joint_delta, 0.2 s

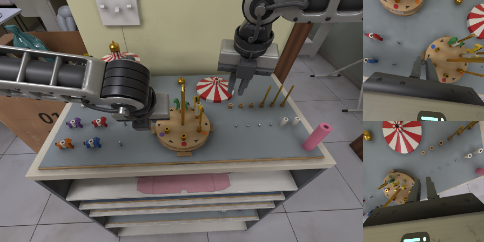R joints 111 36 -109 101 -85 78 75, 479 -151 148, 17 -4 -98, -22 -98 0, 15. L joints 92 30 -100 122 -124 84 96, 434 72 93, 50 1 -87, 2 -100 0, 13. Torso joints 440. Base. Head -2 48. Camera 119 -2 431, 67 -2 -74, -3 -100 0

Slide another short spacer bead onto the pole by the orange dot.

R493533482440494511537506 L533419529473554532520488 T499 B500500500 E499500
